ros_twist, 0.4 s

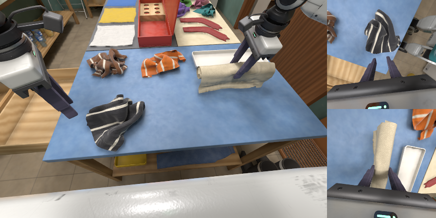R 538 -324 901, 19 1 -98, 98 1 19, 49. L 370 231 953, 0 0 -100, -87 -50 0, 39. Base. Head -5 56. Camera 141 -6 1251, 56 -5 -83, -9 -100 0

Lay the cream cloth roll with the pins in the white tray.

right_twist: {linear: {x: 0.121, y: -0.076, z: 0.002}, angular: {x: 0.00, y: -0.15, z: 0.00}}
right_gripper: {position: 0.046}
left_twist: {linear: {x: 0.000, y: 0.000, z: 0.000}, angular: {x: 0.00, y: 0.00, z: 0.00}}
left_gripper: {position: 0.039}
cmd_vel: {linear: {x: 0.000, y: 0.000}, angular: {z: 0.000}}
head: {pan: 0.00, tilt: 0.00}
